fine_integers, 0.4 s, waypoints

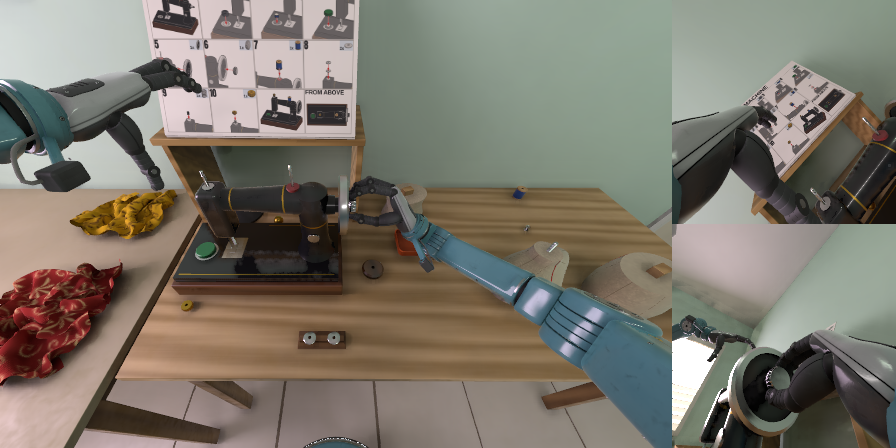R 565 -38 205, 0 100 -1, 34 1 94, 30, tips 16 24 124, 23 69 125, 6 69 124. L 534 237 367, 55 -18 -81, -77 26 -58, 96, tips 15 32 111, 21 -124 111, 4 -125 112. Base. Head 0 46. Camera 185 0 538, 70 0 -72, 0 -100 0
56528,-3820,20510,-3538,-20401,-20282,3023,1551,2352,12396,2343,6878,12478,601,6872,12424,53427,23654,36709,-15714,21816,-7008,9600,1518,3192,11117,2143,-12446,11104,407,-12543,11225,0,0,0,6,7993

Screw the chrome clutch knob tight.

56601,-3861,20613,-9933,-15073,-15077,1523,1854,5664,11194,2190,5281,12009,579,5417,11914,53462,23608,36755,-15768,21834,-6960,9600,1523,3196,11118,2180,-12528,11049,404,-12544,11220,5,72,1,10,7993
